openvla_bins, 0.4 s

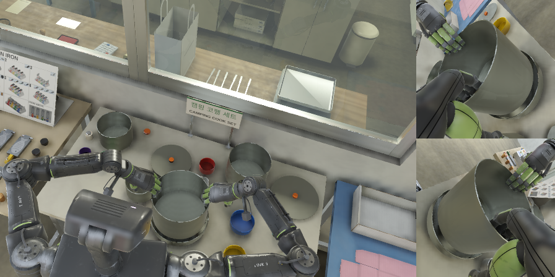R 34 252 1398, -9 46 89, -99 -11 -5, 60, tips 14 9 124, 21 84 125, 4 84 125, -12 84 121, -29 87 110. L -243 205 1399, -7 46 88, -97 -23 5, 60, tips 15 -9 124, 21 -84 125, 4 -84 125, -13 -84 122, -28 -86 109. Base. Camera 1441, 9 -61 -78

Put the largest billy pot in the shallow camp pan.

127 142 149 127 127 128 118 128 128 128 128 128 128 128 128 128 128 128 128 130 128 128 127 140 148 125 127 129 120 128 128 128 128 128 128 128 128 128 128 128 128 128 128 128 128 128 128
